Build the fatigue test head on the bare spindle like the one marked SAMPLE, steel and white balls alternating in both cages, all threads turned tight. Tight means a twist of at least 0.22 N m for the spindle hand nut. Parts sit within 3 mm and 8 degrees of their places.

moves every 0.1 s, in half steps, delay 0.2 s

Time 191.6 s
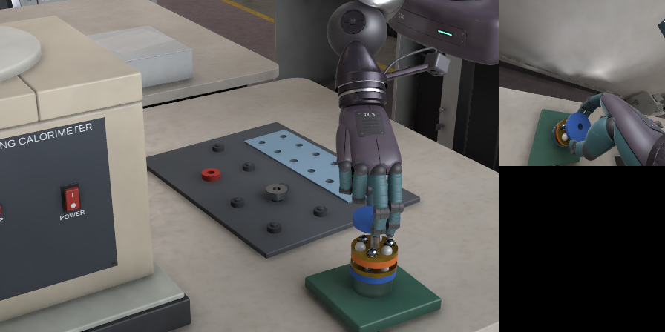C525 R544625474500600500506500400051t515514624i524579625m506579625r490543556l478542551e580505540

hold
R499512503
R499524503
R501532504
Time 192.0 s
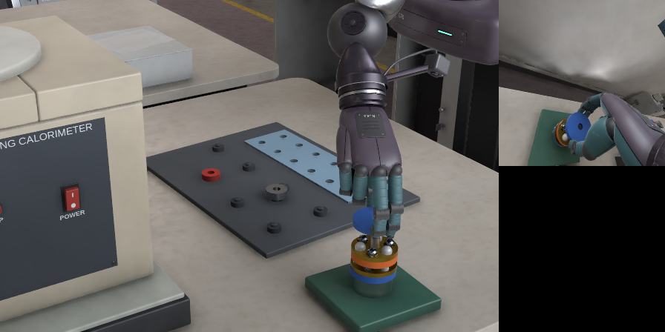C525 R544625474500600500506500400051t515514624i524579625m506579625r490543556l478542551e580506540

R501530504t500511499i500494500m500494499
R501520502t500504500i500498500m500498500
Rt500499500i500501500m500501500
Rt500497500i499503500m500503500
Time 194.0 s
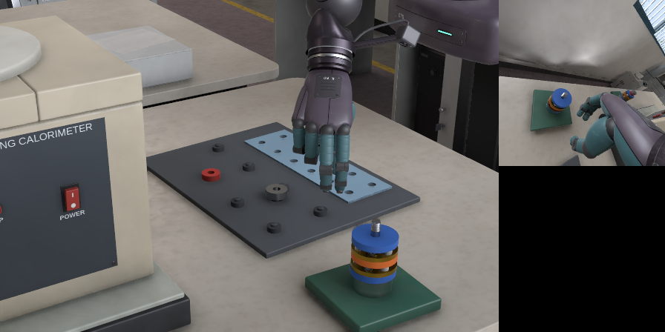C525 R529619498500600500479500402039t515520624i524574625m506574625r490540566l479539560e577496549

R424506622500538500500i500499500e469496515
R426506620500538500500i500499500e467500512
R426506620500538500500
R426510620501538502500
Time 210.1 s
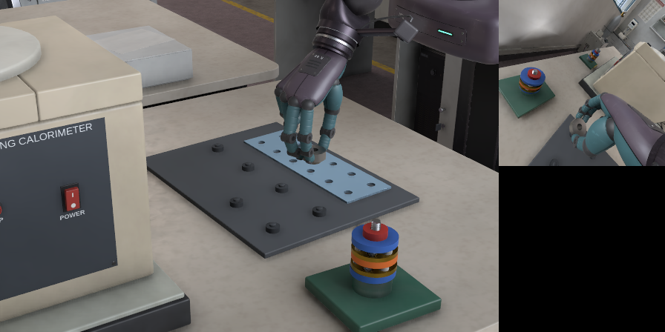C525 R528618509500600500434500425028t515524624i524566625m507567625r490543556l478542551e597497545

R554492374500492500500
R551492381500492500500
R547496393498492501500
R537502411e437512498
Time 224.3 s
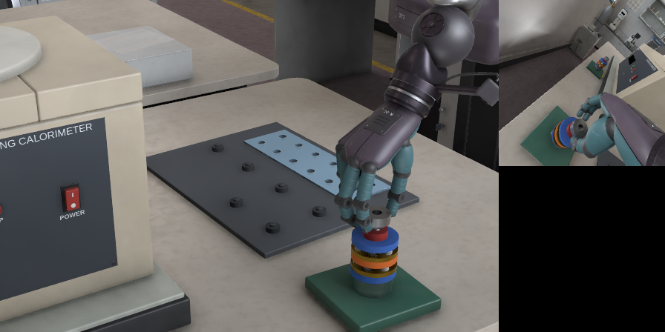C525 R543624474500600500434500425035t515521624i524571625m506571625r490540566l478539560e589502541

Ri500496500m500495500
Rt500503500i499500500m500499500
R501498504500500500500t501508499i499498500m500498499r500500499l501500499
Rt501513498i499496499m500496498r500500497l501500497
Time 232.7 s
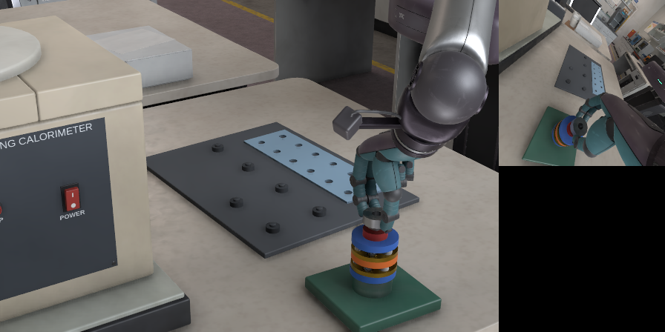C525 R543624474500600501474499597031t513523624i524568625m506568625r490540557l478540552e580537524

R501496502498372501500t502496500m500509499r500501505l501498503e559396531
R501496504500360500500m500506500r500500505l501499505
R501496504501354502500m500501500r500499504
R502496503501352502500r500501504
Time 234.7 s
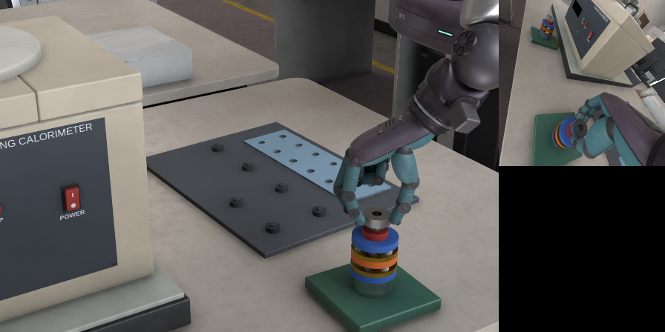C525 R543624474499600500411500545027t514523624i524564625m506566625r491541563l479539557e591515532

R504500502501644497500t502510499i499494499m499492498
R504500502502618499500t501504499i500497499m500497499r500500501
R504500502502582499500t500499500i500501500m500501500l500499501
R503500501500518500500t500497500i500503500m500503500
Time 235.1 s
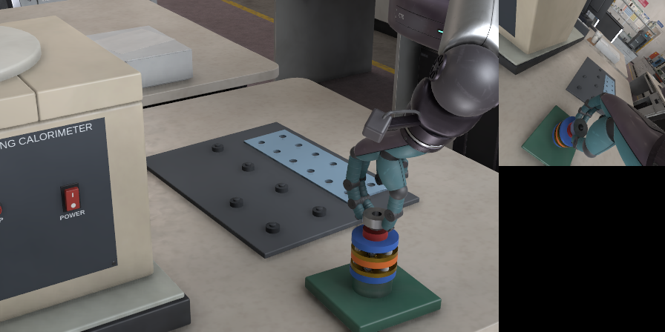C525 R543624474500600500461500592027t514523624i524564625m506566625r490541561l479540555e582533525

R503500501499454498500t500495500i500504500m500504500
R501498502497400499500t500493500i499509500m500508500r500500502l500500502e549420516
R499498503498372501500t500497501i499510500m500508500
R498496504498358501500t501499500i499507500m500505500r500500502
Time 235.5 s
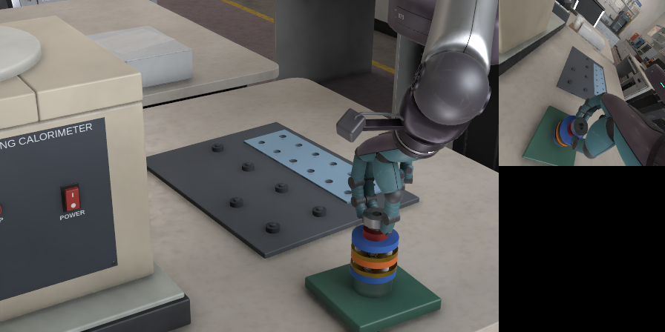C525 R544624474500600500453500588037t514518624i524570625m507572625r490541563l479539556e583531525

R499496503501354502500i500502500m500501500r500500502l500500502
R501496504501352502500
R502496503501352502500e511416553
R502498503498352501500
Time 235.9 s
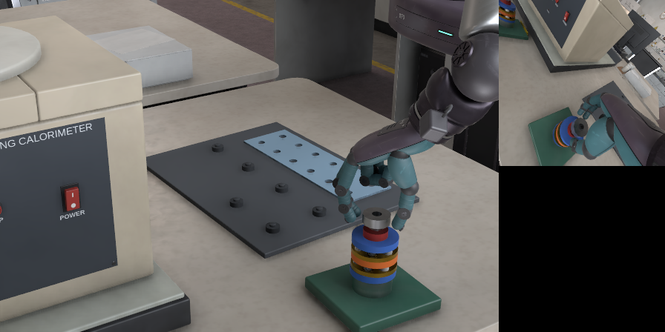C525 R543624474500600500404500527044t515517624i524577625m507576626r490540566l479539559e591514533

R504498502498352501500t500503500i500497500m500496500
R502498503500352500500t500505500i500495500m500495500
R506498506500354500500m500495500
R504498509500390500500t500499500i500495500m500494500e509500499
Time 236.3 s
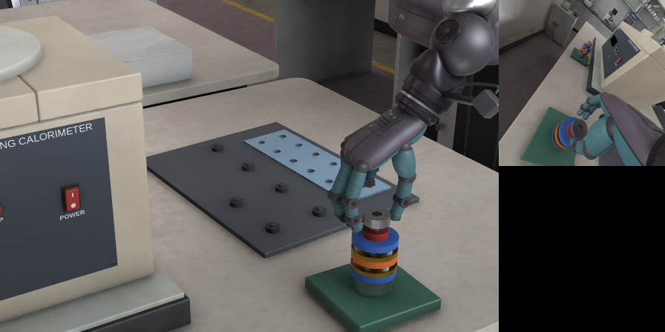C525 R543624473500600500421500438038t515519624i524573625m507572626r490540566l479539559e590503540

R504498509500434500500i500495500m500494500e514506493
Rm500494500e510506493
Ri500495500m500499499
Rt500502500i500499500m500498499
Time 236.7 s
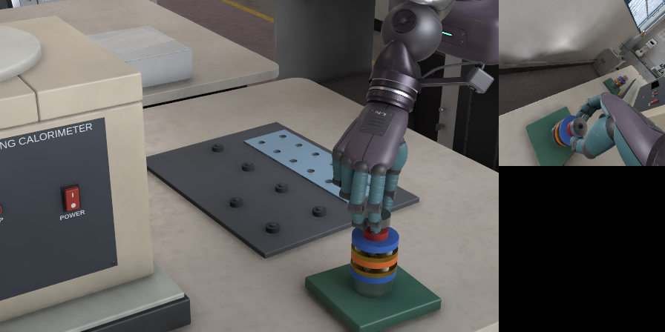C525 R543624474500600500450500413035t515518624i524568625m507568626r490540566l479539559e592503540

Rt500507499i499498499m500496498r500500499l500500499
Rt500512499i499495499m499493498r500500497l501500497
Rt501513497i499494498m499492497
R501498504500504500500t501510498i499494498r500500497
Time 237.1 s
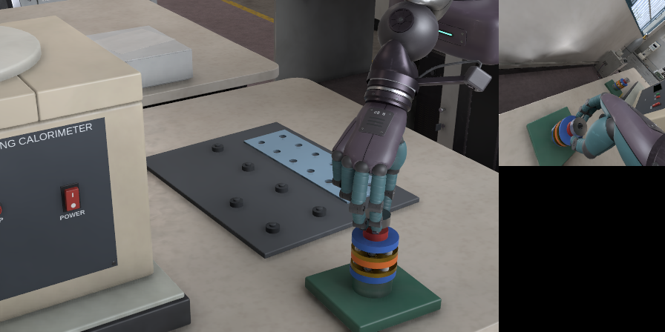C525 R543624474500600500451500413029t515523624i524568625m506567625r491540565l479539558e592503540

R501498504500524500500t501512498i499492498m500490497r499500497l501500498
R499498503500550500500l500500498
R499498503500582500500r500500497l500500498
R499498503500606500500r500501497l500500498e483506497
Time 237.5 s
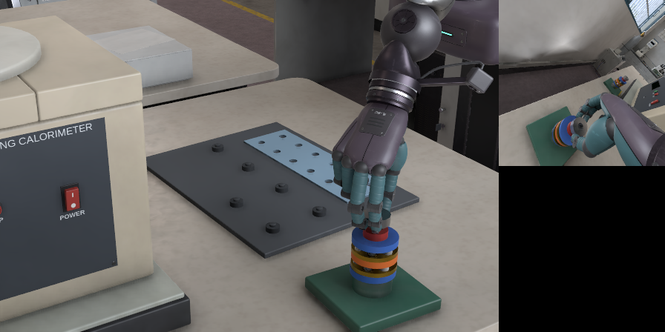C525 R543624474500600500442500419028t515524624i524567625m506566625r490540561l479539555e591503540

R501498504500622500500
R502498503500628500500t501514497i499495499m500493498r500501497l500501498
R503498505500630500500
R502498503500630500500e498568453
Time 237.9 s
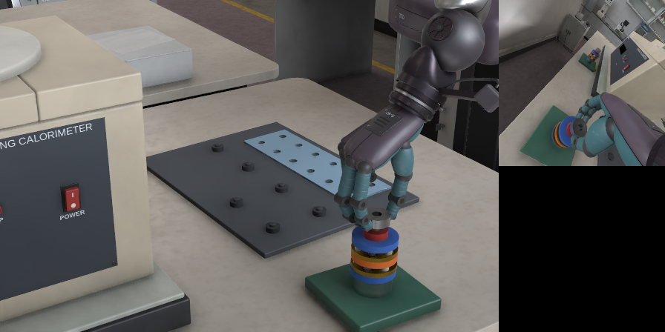C525 R543624474500600500405500469028t515522624i524565625m506565625r490541558l479540553e590505539

R502500503500630500500r500501499l500501499
R502498503500630500500
R504498502500630500500
R503498501500628500500t502511498i499496499m499493498r499501499
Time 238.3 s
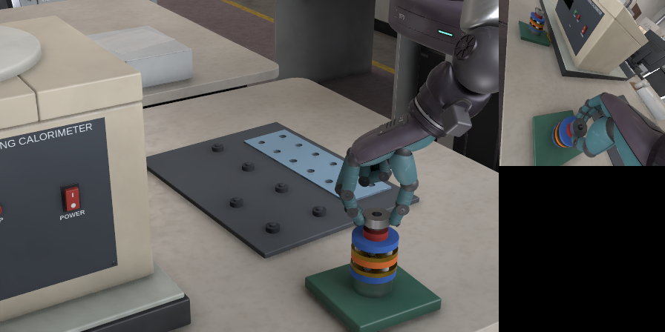C525 R543624474500600500409500542028t514523624i524566625m507566626r490542556l478541551e589516531

R503498501502606499500t501504499i500498499m500497499r499500500
R501500502501574497500t500499500i500501500m500501500r500499500
R501500502499518498500t500496500i500503500m500503500r501499500
R500500500498468501500t500495500i500504500m500504500
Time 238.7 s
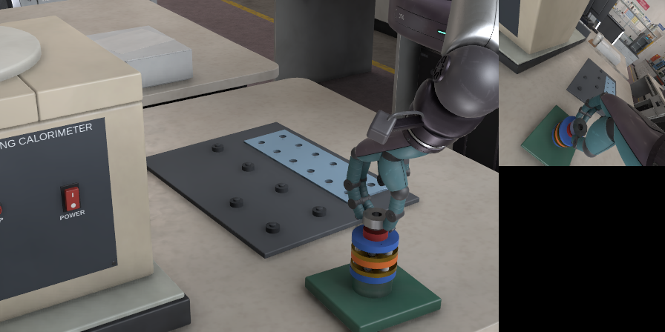C525 R543624474500600501452500588030t514522624i524567625m506567626r490542556l478541551e583531526

R501498502498420501500t500493500i500509500m500510499r500499502l500499501e531438518
R501496502500388500500t500497500m500508499r500499506l501498505
R499496503500370500500i500505500m500505499r499499505l500499504
R501496502500364500500t501501500i500501500
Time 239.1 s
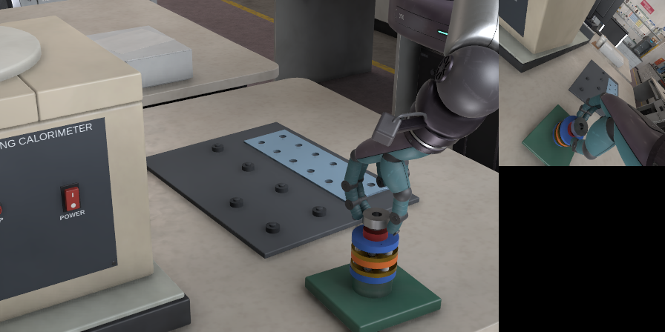C525 R543624474500600500427500569044t514516624i524575625m506576626r491541559l478540553e586523528

R501498502498362501500m500499500r500500502l500500502
R502498503498362501500t501506500i500495500m500495500r500500505l501499504
R502498503498362501500t500505500e496438545
R502496503498362501500i500495500m500495500
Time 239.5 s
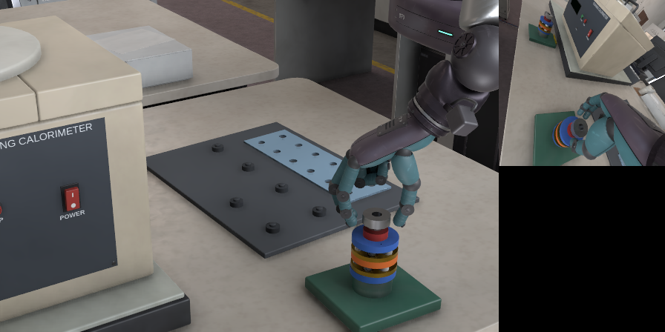C525 R543624474500600500401500488039t515520624i524574625m506574625r490540564l479539558e591509536

R502498503498364501500t500504500i500495500m500495500
R503498505500370500500t500499500i500495500m500495500
R503500508500420500500i500495500m500495500
R500498507500488500500i500495500m500495500
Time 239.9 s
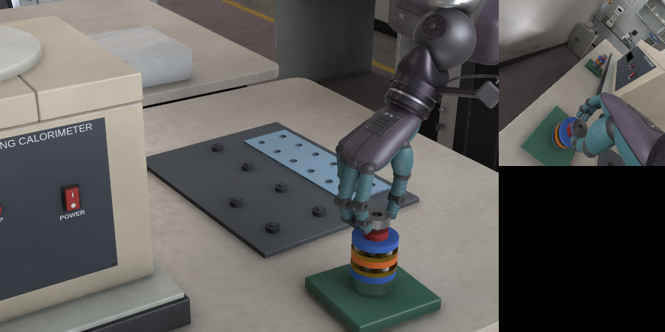C525 R543624474500600500437500423032t516520624i524568625m506568625r490540566l479539559e590503541

R499498503500556500500t499501500i500499500m500499500e471494507
R501496502500600500500t500507499i499497499m500498499r500500499l500501499
R501496504500622500500t500512498i499495498m500495498r500500497l501500498e478518488
R501498504500628500500t501515497i499494498m500494497l501500497
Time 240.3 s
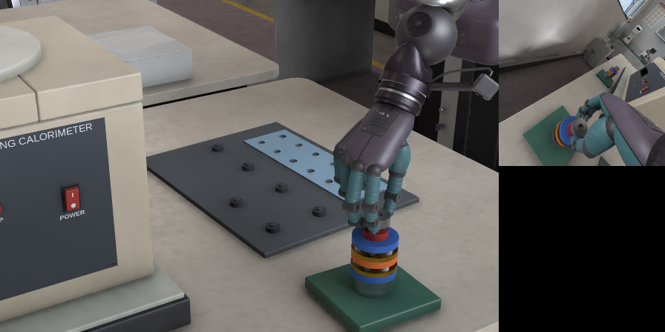C525 R543624474500600500423500436031t515520624i524566625m506567625r490540566l479539559e589502541

R502500506500630500500r500500497l501500497
R502498506502630499500t502514497i499494498m499493497r500500497
R503498505502632499500i499494499m499493498r500500497l501500498
R502498503502632499500r500500497l500500498
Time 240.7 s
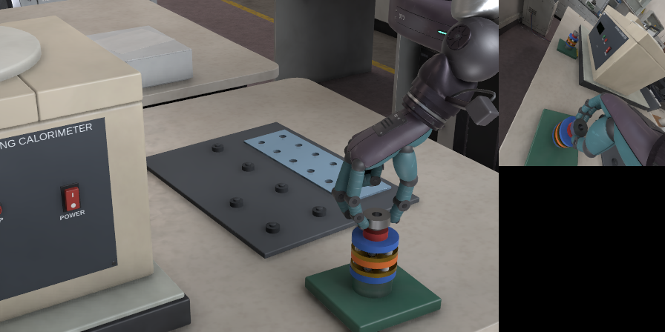C525 R543624474500600499400500504028t514523624i524565625m507566625r490540562l479539556e589509536

R502498503500630500500r500500497l500500498e466596453
R502498503500628500500t502511498m500494498
R502498503500606500500t501505499i500498499m500497499r500501500
R502500503501578497500t500499500i500501500m500501500r500500502l501500501
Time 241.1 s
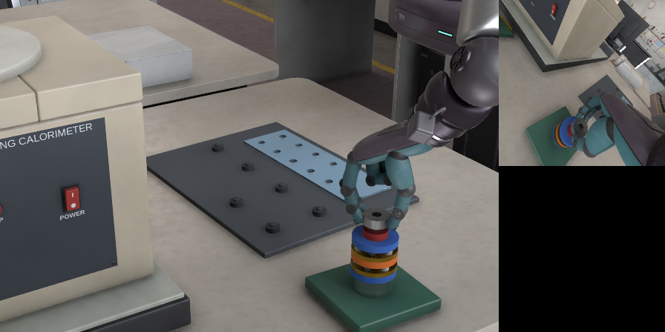C525 R543624474499600500430500571027t514523624i524565625m506566625r490540559l479539553e585524528

R502498503499524498500t500497500i500503500m500503500
R501500502499472498500t500495500i500504500m500504500
R501498502500422500500t500493500i500510500m500508500r500500502l500500502
R501498502501390502500t501497500r500500503
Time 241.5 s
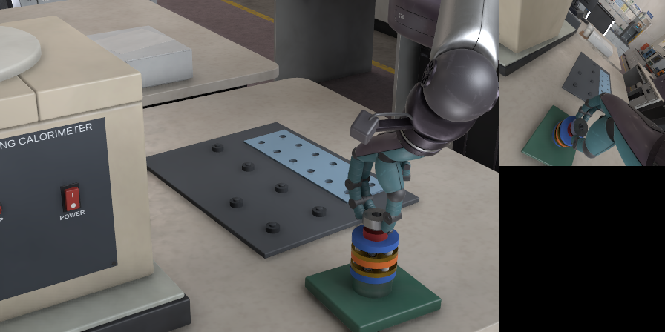C525 R543624474500600500450500587033t514521624i524568625m506570625r490540561l479539554e582530526

R499496503501372502500i500505500m500504500r500501503
R501496504500364500500r500500502l500500502e526406547
R502496503500362500500r500500502
R502498503498362501500l500500502
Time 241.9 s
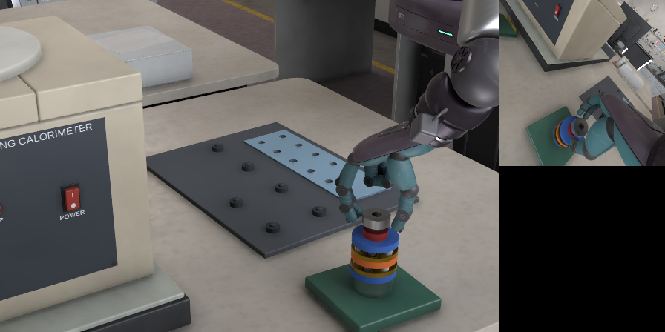C525 R543624474500600500407500538043t515518624i524576625m506576625r491540564l479539557e588516532

R502498503498362501500r499500502l500500502
R504498502498362501500t500503501i500496500m500496500
R504498502500366500500t500505501i500495500m500495500
R503500505500372500500t500504500i500495500m500495500
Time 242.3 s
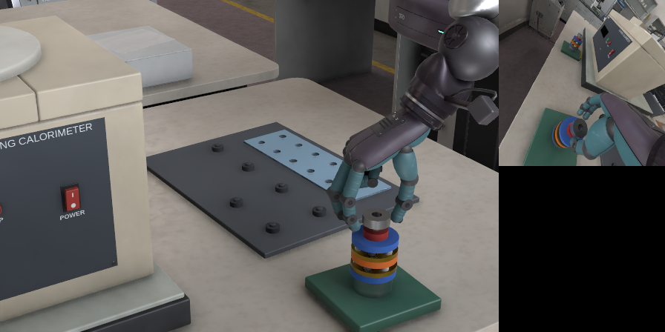C525 R543624474500600500408500461042t515518624i524575625m506575625r490540566l479539559e589504539

R503500508502398499500t500501500i500495500m500495500
R503498508500436500500i500495500m500495500
Rt499499500i500495500m500495500
Ri500497500m500499500
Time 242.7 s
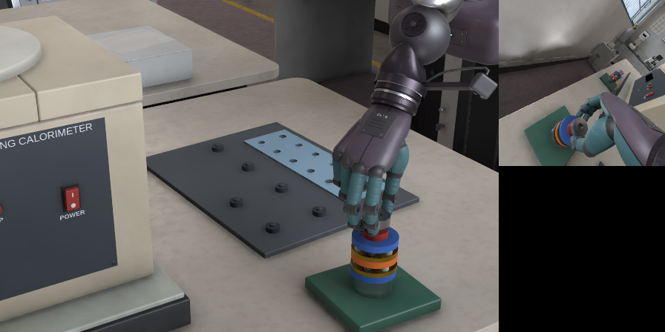C525 R543625474500600501447500415033t515521625i524569625m506569625r490540566l479539559e593504539

Rt500505499i499498499m500498499r500500499
Rt501511498i499496499m500496498r500500497l500501498
Rt501515497i499493498m500493497l501500497
Rr500500497l501501497
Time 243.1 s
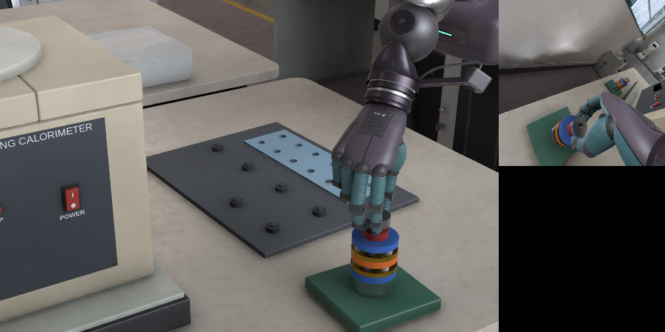C525 R543625474500600500451500413029t515524624i524568625m506567625r490540565l478539558e594504539

R501498504500516500500t501513497i499491498m500492498r500500497l501501498
R499498503500540500500r500500497l501501498
R500496500500572500500r500500497l500500498e443482518
R498496501500600500500r500500497l500500498
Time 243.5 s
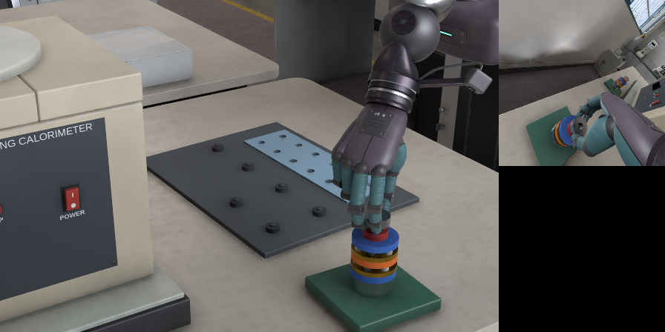C525 R543625474500600500444500417027t514524624i524567625m506567625r490540562l479540555e593504539

R499496503500620500500e468512492
R502498503500630500500i499494498m500495498r500501497l500501498
R503498505500634500500
R502498503500634500500t504515497i499495499l500501498
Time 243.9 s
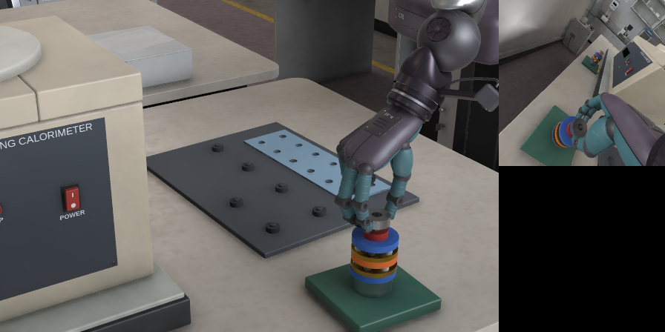C525 R543624474500600500406500465027t513523624i524565625m506565625r490540559l478541553e587504539

R502498503500634500500
R504496502499632498500t505515497r500501499e480588451
R503496501499632498500
R501498502501632497500t505514497i499494498
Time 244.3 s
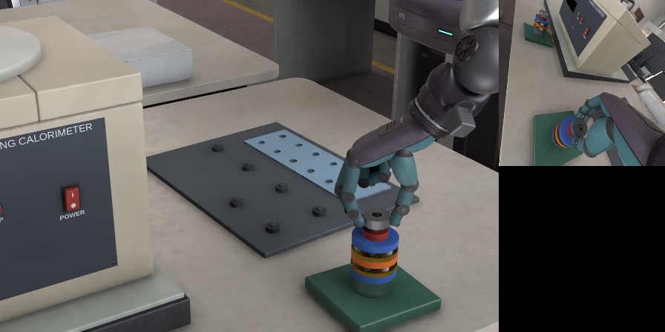C525 R543625474499600500408500539027t513524624i524566625m506566625r490541557l478541551e587515532

R501498502502616499500t502506499i499497499m500497499
R501498502502588499500t500499500i500499500m500499500r500499500
R500498500500536500500t500497500i500502500m500502500
R500498500499484498500t500495500i500504500m500504500
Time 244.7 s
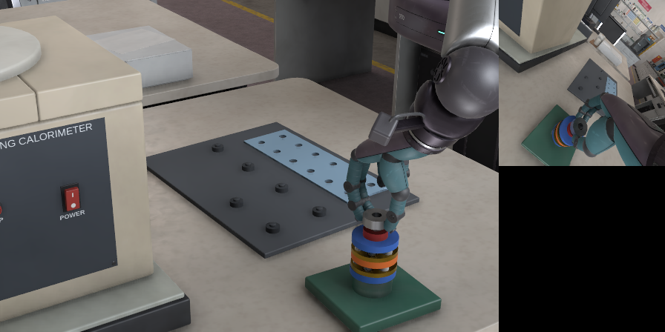C525 R543625474500600500452500588029t513523624i524567626m506567625r490542557l478541551e581531526

R501498502499432498500t501493500i500510500m500509500r500499502l500499502
R501498502498396501500t501496500m500509499r500499506l500499503e538416528
R501498504498374501500i500505500l501497504
R501496502498364501500t501501500m500501500l501499505
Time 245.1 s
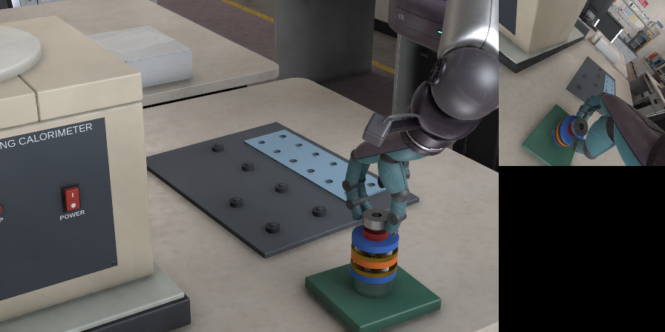C525 R543625474500600500433500574043t514517624i524575626m506575625r490540559l478541553e584525528

R502496503500360500500r500500502
R501496502501358502500t501502501i500498500m500500501r500501504l500500503
R502498503501358502500t501505500i500494500m500495500l500500503
R504498502498358501500e493446540
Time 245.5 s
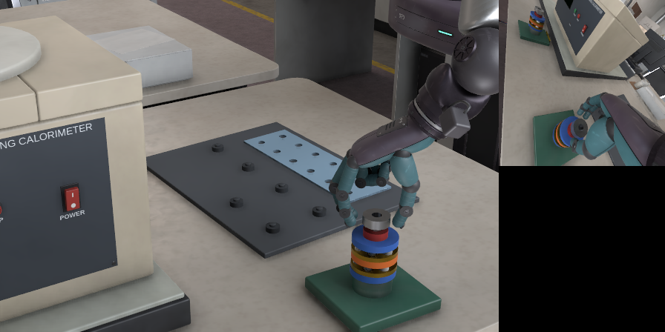C525 R543624474500600500400500505043t514518624i524576626m506577625r490540564l479539558e588509535

R503498505498368501500t500505500i500494500m500494500r500500501
R504500507500384500500t499500500i500494500m500495500
R503502508502398499500i500494500m500495500e548510490
R503500505501438497500i500494500m500495500
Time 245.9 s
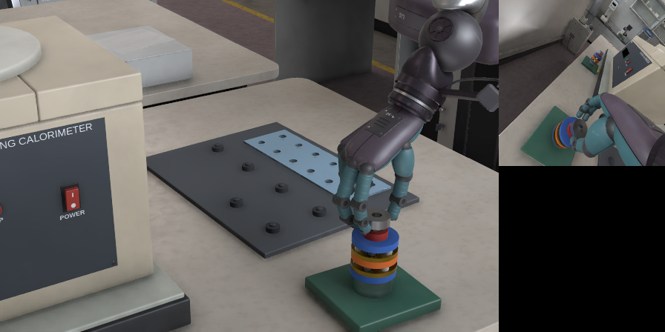C525 R543624474499600500424499435034t515521625i524569626m506570625r490540566l479539560e588502541

R501498504499494498500i500499500m500495500
R499496503497554499500t500502500i499497499m500499500
R498496501498596501500t500508498i499495498m500497498r500500499l500500499
R498496504500620500500t501513498i499492498m500495498r500500497l501500497
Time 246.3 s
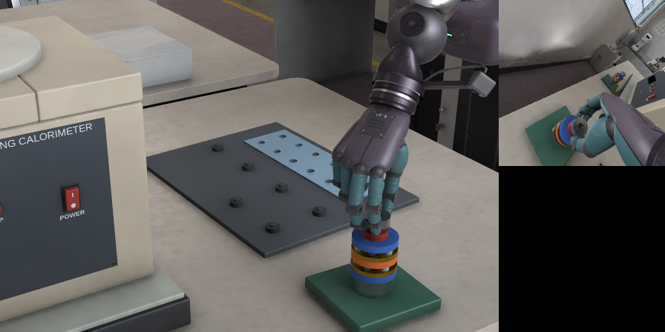C525 R543625474500600500436500423032t515520625i524566626m506567626r490540566l479539560e590503541

R502498506502630499500t501515497i499492498m500494497
R504498507502634499500t502515497m500495498r500500497
R504498507502634499500t502516497i499492498m500494498r500500497l501500497e498564453
R503498505502634499500e489578450
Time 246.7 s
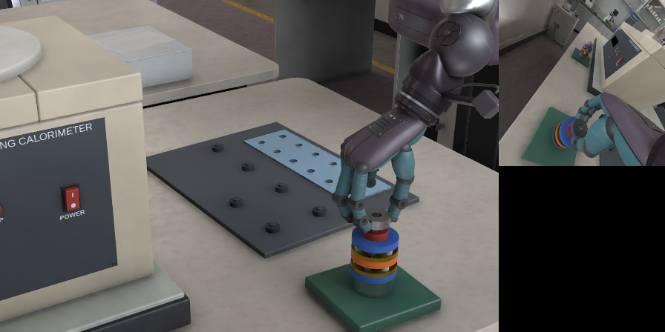C525 R543625474500600499401500483028t514522624i524564625m506566625r490540563l479539557e588506538

R503498505502632499500t503515497r500500497
R504498502500632500500m499493498r500500497l500500498
R504498502500632500500t503514497i498492498
R504498502500614500500t501507499i499496499m500497499r500500499
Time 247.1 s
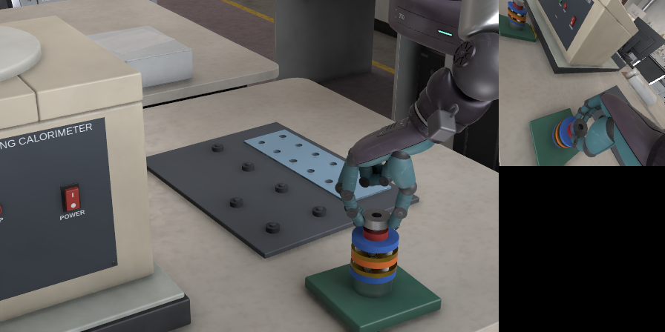C525 R543625474500600500423500563027t514523624i525564626m506566625r491540560l479539554e585519530

R503498501501586497500t500499500i500500499m501500500r500500502l500500501
R503498501499536498500t500497500i500502500m501502500r500500502
R501498502499484498500t500495500i500504500m500504500
R501498502500432500500t500492500i500511500m500508499r500500502l500500502e524448515
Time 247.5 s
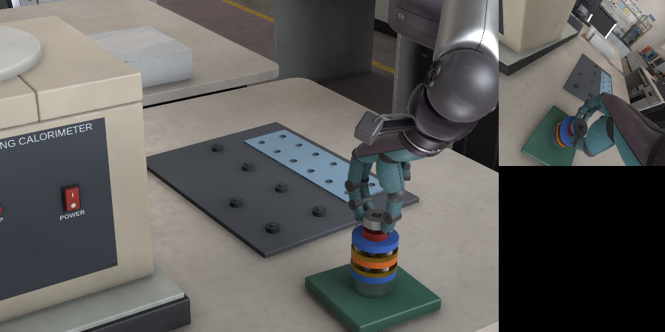C525 R543625474500600500457500590031t514522624i525566625m507569626r491540561l479539554e580532526

R501498502500394500500t500496500i499511499m499508499r500500503
R501498502500372500500t500499500i499507500m500505500r499501503
R499496503498364501500i499501500m500501500r499500503l500500502
R501496504498360501500t501501500
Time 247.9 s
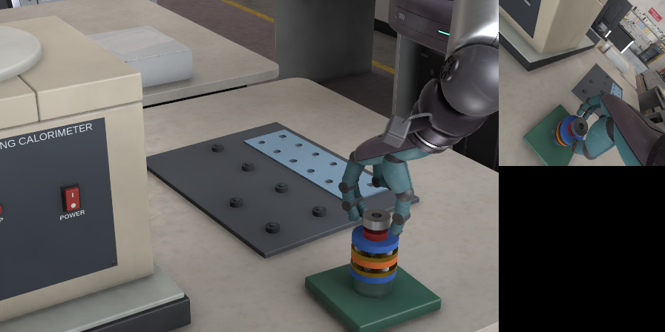C525 R543625474501600500420500560046t514516624i524577625m506577625r491540563l479539556e585521529

R501496504498360501500r500500502l500500502e508418552
R502498503501358502500l500500502
R502498503501360502500t500501500i500499500
R504498502500370500500t500505500i500495500m500495500
